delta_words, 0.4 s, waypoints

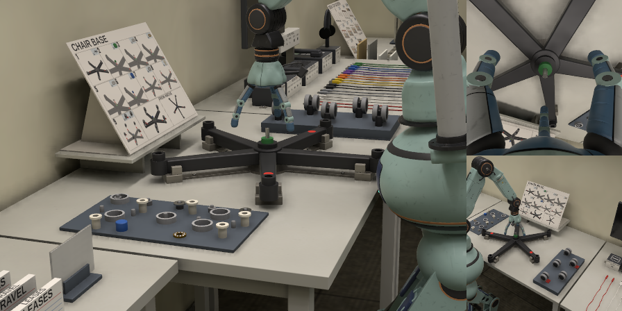R 74 455 1867, 0 100 2, -36 2 -93, 142, tips 0 -82 146, 71 41 147, -71 41 147. Base. Camera 582, -1 28 96, 100 2 0

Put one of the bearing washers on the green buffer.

R up 25 close 26t500517500i483491500m516490500 B500500500
